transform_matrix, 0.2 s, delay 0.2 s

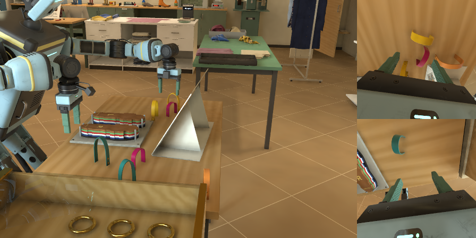R 400 -342 164, 0 0 -100, 0 -100 0, 76. L 648 293 113, -1 -2 -100, 96 -27 0, 84. Base. Camera 902 -1458 636, -11 93 -35, 99 12 2
right matrix: 1.000 0.002 0.001 0.400 0.002 -1.000 0.004 -0.342 0.001 -0.004 -1.000 0.164; gripper: 0.076
left matrix: 0.272 0.962 -0.009 0.648 0.962 -0.272 -0.017 0.293 -0.019 -0.004 -1.000 0.113; gripper: 0.084
base: 0.000 0.000 0.000

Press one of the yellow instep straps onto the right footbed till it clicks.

right matrix: 1.000 0.002 0.000 0.400 0.002 -1.000 0.005 -0.342 0.000 -0.005 -1.000 0.164
left matrix: 0.243 0.970 -0.002 0.653 0.970 -0.243 -0.007 0.299 -0.007 0.000 -1.000 0.113
